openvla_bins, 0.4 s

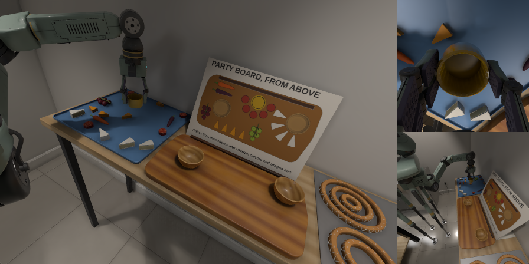R -240 -130 672, -17 79 58, 96 1 27, 56. Base. Camera 435, 16 -80 -58

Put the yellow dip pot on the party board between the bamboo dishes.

193 159 105 128 128 128 108 128 128 128
